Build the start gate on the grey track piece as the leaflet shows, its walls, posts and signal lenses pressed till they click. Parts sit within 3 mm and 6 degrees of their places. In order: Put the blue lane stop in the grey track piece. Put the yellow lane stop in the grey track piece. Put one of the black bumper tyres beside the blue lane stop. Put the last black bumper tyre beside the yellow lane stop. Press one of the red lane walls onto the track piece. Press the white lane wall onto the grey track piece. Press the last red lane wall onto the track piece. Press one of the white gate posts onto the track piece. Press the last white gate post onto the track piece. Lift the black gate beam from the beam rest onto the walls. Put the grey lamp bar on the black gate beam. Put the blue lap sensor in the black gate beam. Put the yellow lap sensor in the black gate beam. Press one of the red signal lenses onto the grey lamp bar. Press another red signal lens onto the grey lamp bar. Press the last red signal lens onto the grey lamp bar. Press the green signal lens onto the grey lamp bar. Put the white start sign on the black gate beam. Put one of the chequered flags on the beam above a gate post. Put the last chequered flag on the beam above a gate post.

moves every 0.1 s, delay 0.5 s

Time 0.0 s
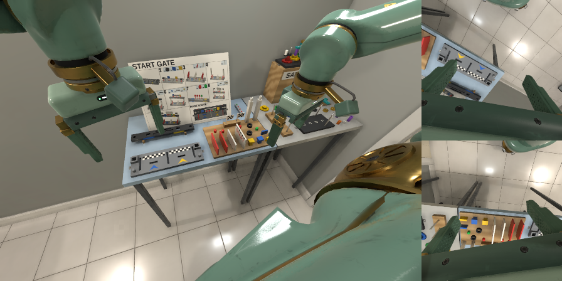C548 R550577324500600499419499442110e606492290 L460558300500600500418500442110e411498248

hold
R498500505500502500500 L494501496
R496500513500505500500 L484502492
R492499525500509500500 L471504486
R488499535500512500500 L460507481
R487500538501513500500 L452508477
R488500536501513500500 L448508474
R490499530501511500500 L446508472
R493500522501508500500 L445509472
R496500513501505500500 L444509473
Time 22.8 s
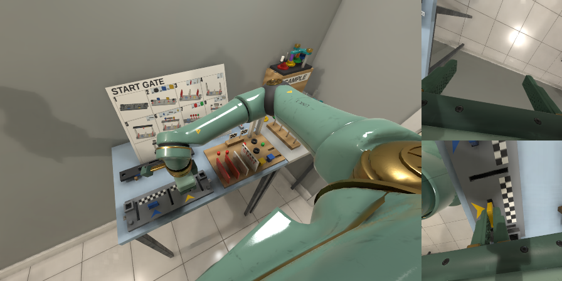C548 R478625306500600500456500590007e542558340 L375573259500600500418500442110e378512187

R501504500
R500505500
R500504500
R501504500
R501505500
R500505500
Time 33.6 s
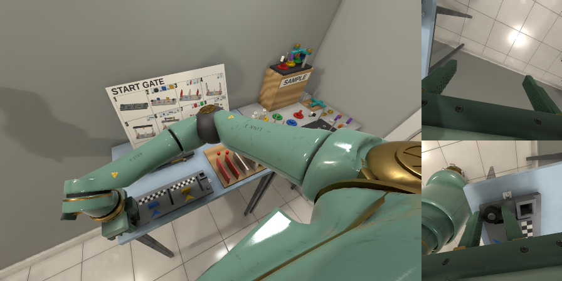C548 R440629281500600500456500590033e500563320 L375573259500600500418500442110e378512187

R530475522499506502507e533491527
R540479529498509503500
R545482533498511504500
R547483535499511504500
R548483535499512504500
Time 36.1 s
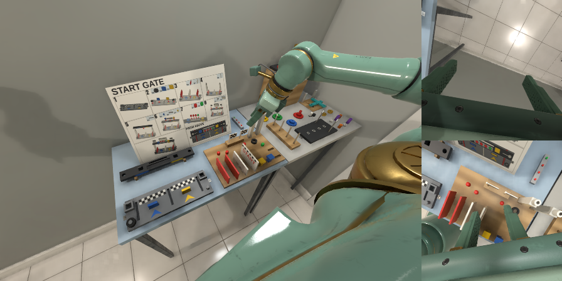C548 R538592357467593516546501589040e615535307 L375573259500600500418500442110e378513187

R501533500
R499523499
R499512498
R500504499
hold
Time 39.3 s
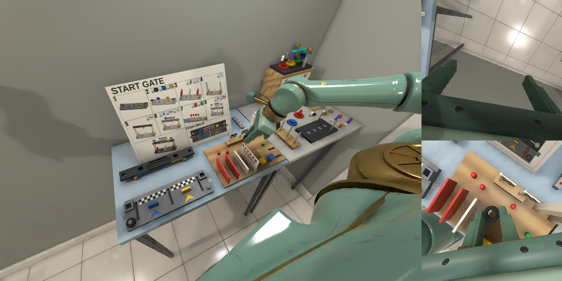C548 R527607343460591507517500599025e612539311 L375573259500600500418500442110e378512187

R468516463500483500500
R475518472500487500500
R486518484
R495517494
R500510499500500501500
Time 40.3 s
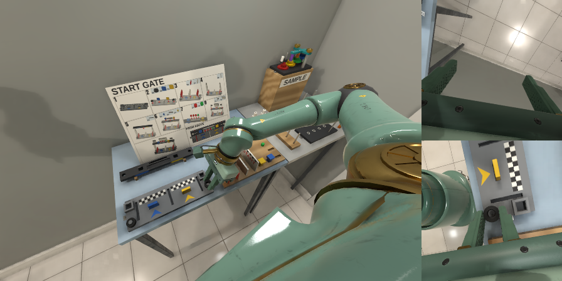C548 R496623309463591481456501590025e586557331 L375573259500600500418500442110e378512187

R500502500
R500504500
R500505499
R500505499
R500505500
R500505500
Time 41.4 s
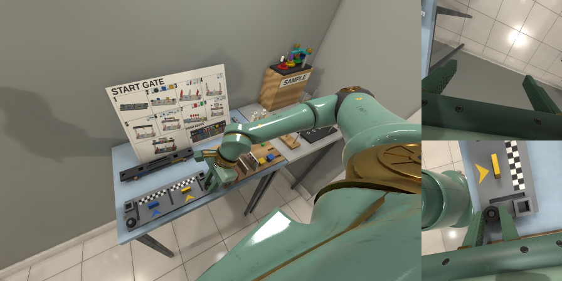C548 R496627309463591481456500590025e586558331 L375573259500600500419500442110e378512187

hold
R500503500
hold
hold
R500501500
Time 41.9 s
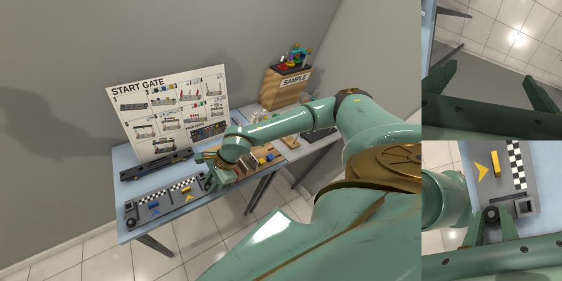C548 R496628309463591481456500590025e586559331 L375573259500600500419500442110e378512187

R500500500500500499510
R500500500500500499508
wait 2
R501498500
R501491500
R501482501501497500500
R504481502502487498500e497486505
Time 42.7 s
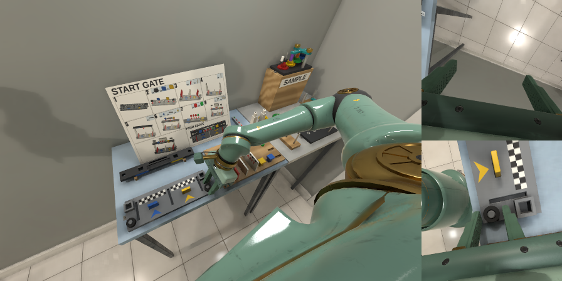C548 R496628309464591481456501590033e585559331 L375573259500600500418500442110e378512187

R507485504503477495500
R509489506504471493500
R510490507506468493500
R510490508507467494500
R510491508507467495487
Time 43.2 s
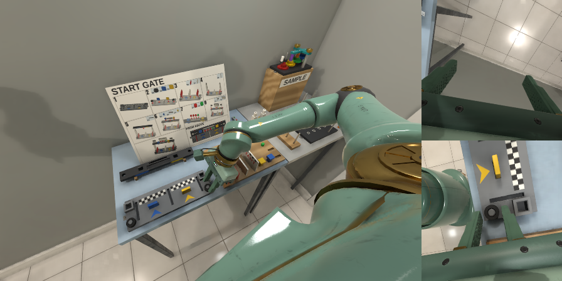C548 R497623309466592480449500586033e585556332 L375573259500600500418500442110e378512187

R509492510508467496500
R509493510508467497500
R509493510509467497500
R509493510509467498500
R509493512509468500500
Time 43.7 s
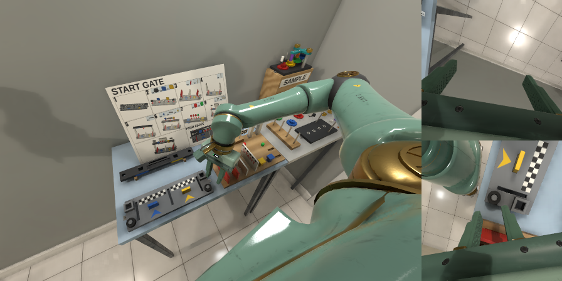C548 R502618314488597478411500545020e579550336 L375573259500600500419500442110e378512187

R509493513508469501500
R509496512507473501500
R508499510506477501500
R505507507504487501500
R502512503
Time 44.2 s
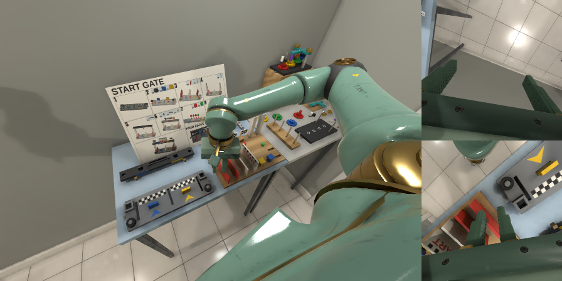C548 R507614319501600491401500487020e576544338 L375573259500600500418500442110e378512187

R501510501500499500500
hold
hold
hold
hold
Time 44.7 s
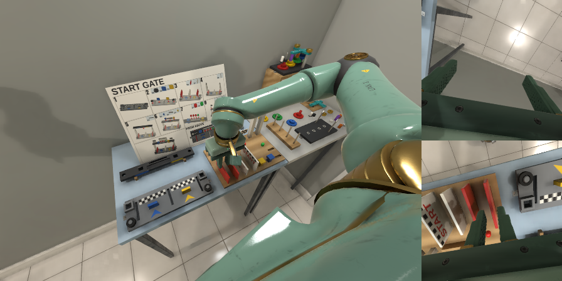C548 R510616324500600500410500456020e579542337 L375573259500600500418500442110e378512187

R499509500
R499518500500501501500
R500520499
R501516499e496504501
R500510500500500500500
R500503500
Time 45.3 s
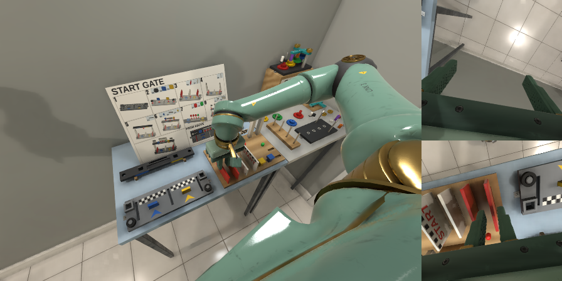C548 R510618324500600500411500455020e578543337 L375573259500600500419500442110e378512187

hold
R501499499500500500480
hold
hold
hold
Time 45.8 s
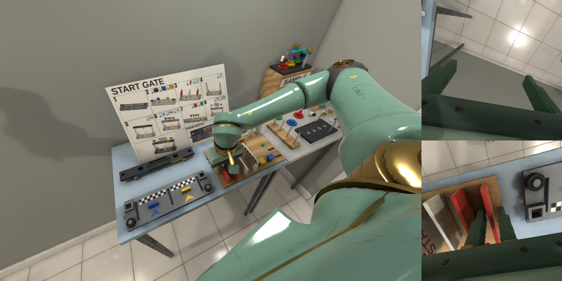C548 R510625324500600499410499456020e577545337 L375573259500600500418500442110e378512187

R500498500
R499490499
R497482498
R485476493
R472475486
R459482480
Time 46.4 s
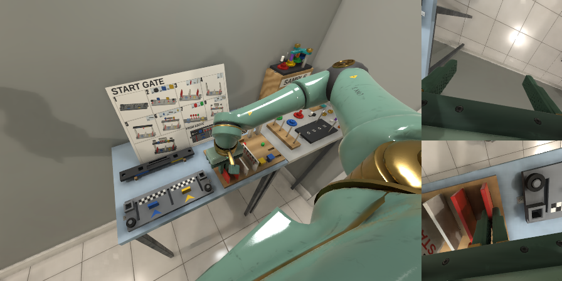C548 R510625324500600499410499456005e577545337 L375573259500600500418500442110e378512187

R451491476
R447497474
R446499473
R447500473
R447500474
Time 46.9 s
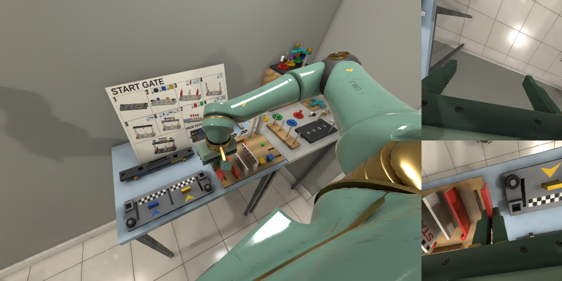C548 R499615319500600500410500456005e566542341 L375573259500600500419500442110e378512187

R447500474
R447500474
R448501475
R450502476
R458507480
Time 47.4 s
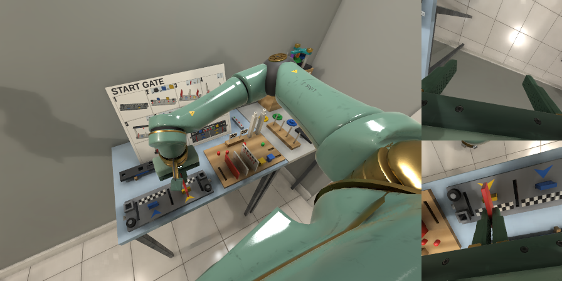C548 R471614305501600500410501456005e533544341 L375573259500600500419500442110e378512187

R468512485e472513480
R482516492e485515487
R493516498
R499510501
hold
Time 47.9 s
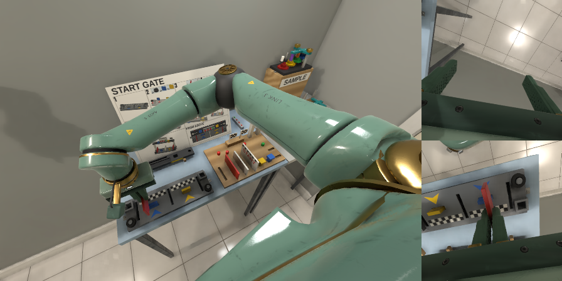C548 R446615293501600500410501456005e506546329 L375573259500600500419500442110e378512187

hold
R501500500
hold
hold
R500501500500499500500
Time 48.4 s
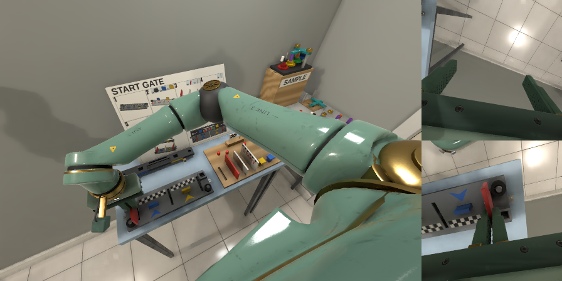C548 R440621290500600500410500456005e502551326 L375573259500600500418500442110e378512187

R500503500
R501505500500499500500
R501505500
R501505500
R501507500
R500509501
R500506501
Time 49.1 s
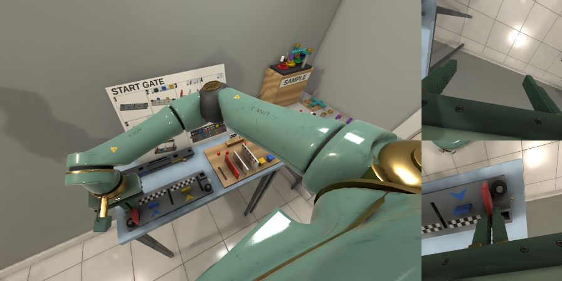C548 R440623291500600500411500455005e502552325 L375573259500600500419500442110e378512187

R500508501
R500510501
R501512501
R501514501
R499500501
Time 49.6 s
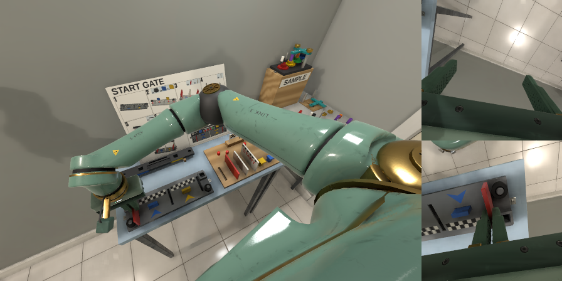C548 R440624291500600499411500455005e502553325 L375573259500600500418500442110e378512188

R500500501
hold
hold
hold
hold
R500500500
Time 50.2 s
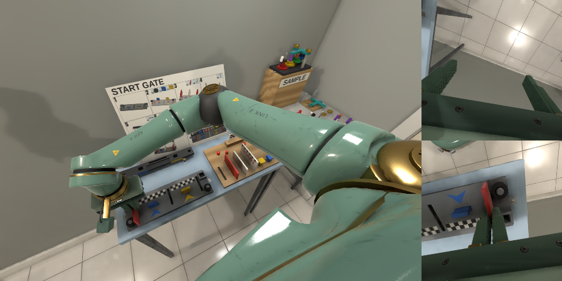C548 R441624290500600500411500455005e502553325 L375573259500600500419500442110e378512187

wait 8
R500500500500500500510
R500500500500500500508
hold
hold
R501495500
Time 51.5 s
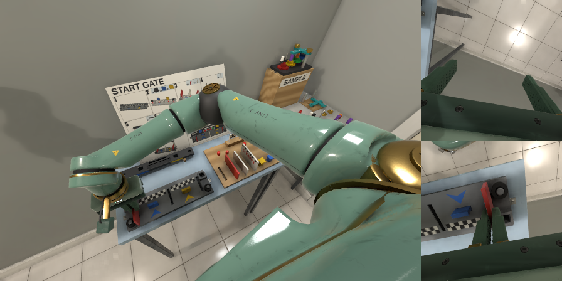C548 R441624290500600500411500455005e502553325 L375573259500600500419500442110e378512187

R501486500
R502475501
R505464502
R516462508
R534472516
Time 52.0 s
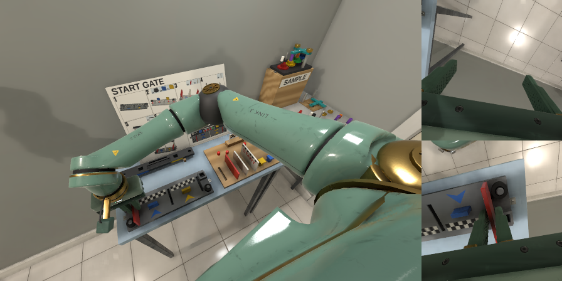C548 R441624290500600500411500455013e502552325 L375573259500600500418500442110e378512187

R548485523500500500507
R554495526e552496525
R555500526e555499521
R555502526e555499516
R556503526
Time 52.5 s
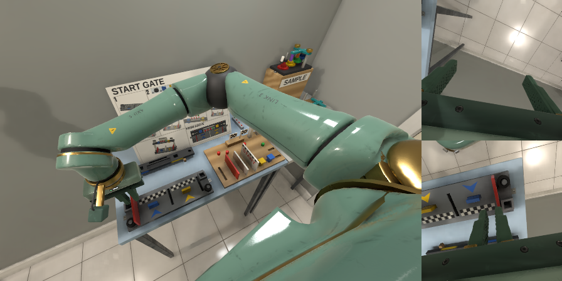C548 R448609294500600500411500455013e509542332 L375573259501600500419500442110e378512187

R556503526
R556503526
R556503525
R555503526500501498500
R555502526
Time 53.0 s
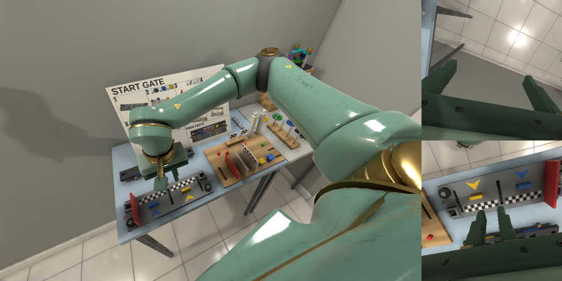C548 R475607308499600500411499455020e539540342 L375573259501600500418500442110e378512187

R555503525
R554503525
R549506523
R541511519
R529515513
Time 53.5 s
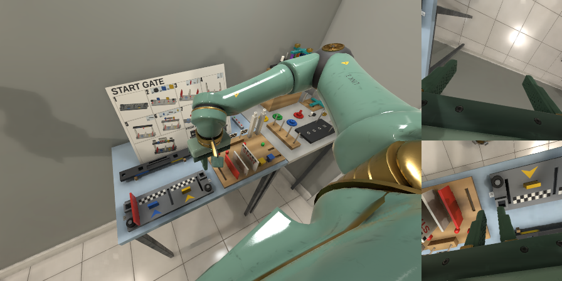C548 R503609321500600499410499455020e572538339 L375573259501600500418500442110e378512187

R515517507
R505515502
hold
hold
hold
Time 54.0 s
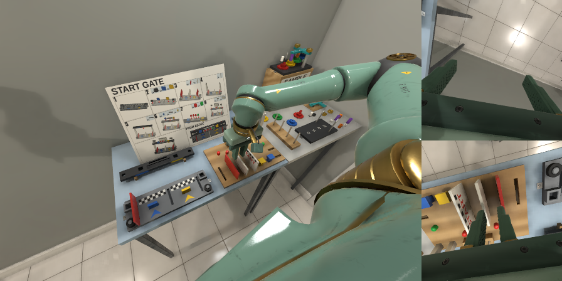C548 R525613332500600499410499456020e596540327 L375573259500600500418500442110e378512187

hold
R500509500501500501500
R500518499
R500521499
R500517500
R501510500
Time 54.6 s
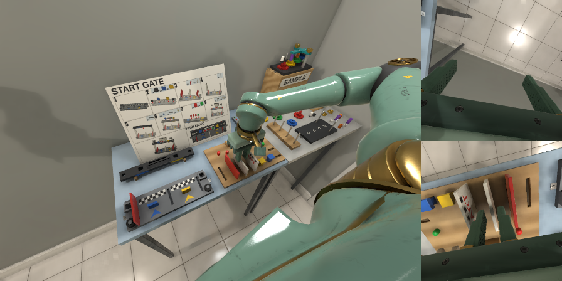C548 R526617332500600499410500456020e596541327 L375573259500600500419500442110e378512187

hold
hold
R500499499500500500480
hold
hold
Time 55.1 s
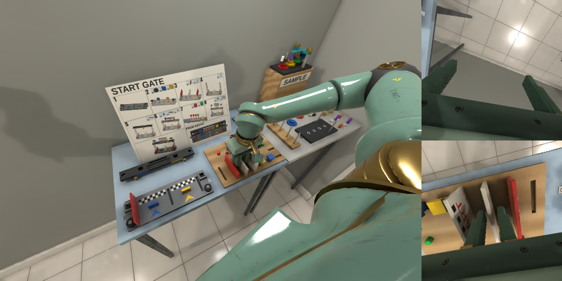C548 R526625332499600500410499456020e594543328 L375573259500600500418500442110e378512187

hold
R500498500
R500491500
R499481499
R493469496
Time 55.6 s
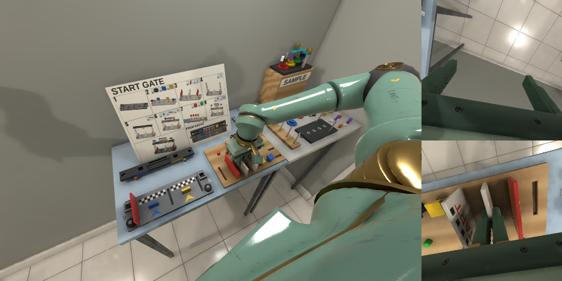C548 R526625332499600500410499456005e594543328 L375573259500600500418500442110e378512187

R484462492
R470467485
R457477479e458488525
R449488476e445493527
R448497475e439500523
R447502473e437503519
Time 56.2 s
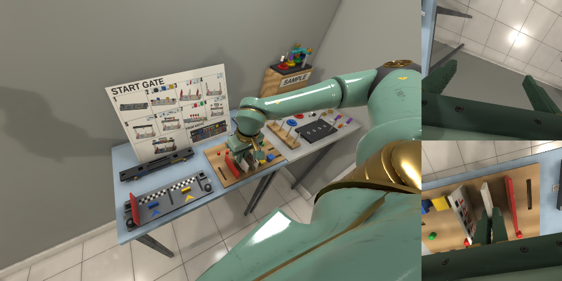C548 R524616331499600500410499456005e594540329 L375573259500600500419500442110e378512187

R447504473
R446504474
R447505474
R449507474
R452512476
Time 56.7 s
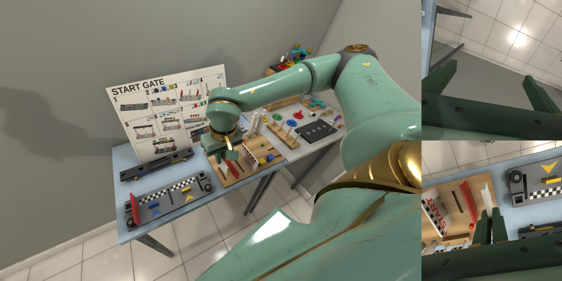C548 R501608320501600500410501456005e566538341 L375573259500600500419500442110e378513188

R462519482
R474524487
R487523493
R495519498
R499511500
